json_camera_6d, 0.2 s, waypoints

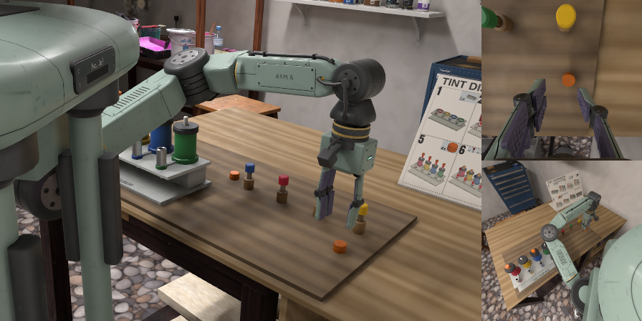R 178 96 919, -7 93 36, 77 28 -58, 44. Base. Camera 498, 6 -93 -36
{"arm": {"position": [0.178, 0.096, 0.919], "rotation": [0.639, -0.237, 0.731, 0.766, 0.282, -0.578], "gripper": 0.044}, "base": [0.000, 0.000, 0.000]}

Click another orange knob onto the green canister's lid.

{"arm": {"position": [0.188, 0.116, 0.919], "rotation": [0.639, -0.241, 0.730, 0.767, 0.275, -0.580], "gripper": 0.044}, "base": [0.000, 0.000, 0.000]}
